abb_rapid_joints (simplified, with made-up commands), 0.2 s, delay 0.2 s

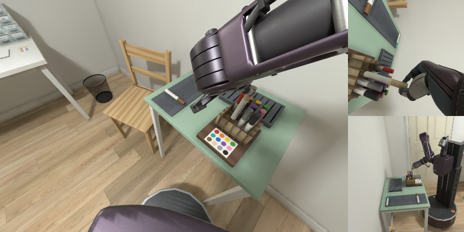R joints 160 6 -130 130 90 -76 71, 409 -94 205, 20 -76 -62, 97 24 2, 4, tips 12 28 104, 13 51 105, 6 37 53, -9 35 48, -18 34 43. Torso joints 496. Base. Camera 122 20 410, 59 17 -79, 28 -96 0
MoveAbsJ [160.3,6.0,-130.1,130.0,89.8,-75.8,70.9], v10, fine, tool0;
g_MoveTo 3.7;
Set_thumb [12.5,27.8,103.7];
Set_index [13.1,50.8,104.8];
Set_middle [5.8,37.5,53.3];
Set_ring [-8.7,34.8,47.6];
Set_little [-18.1,34.4,43.1];
Set_torso [496.0];
Set_base [0.0,0.0,0.0];

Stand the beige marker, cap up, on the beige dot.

MoveAbsJ [159.8,4.7,-131.0,131.1,87.9,-76.5,72.8], v30, fine, tool0;
g_MoveTo 0.0;
Set_thumb [13.9,41.1,99.1];
Set_index [15.3,38.0,100.0];
Set_middle [5.7,37.6,53.4];
Set_ring [-8.9,34.9,47.3];
Set_little [-17.5,33.6,43.7];
Set_base [0.1,0.2,0.0];
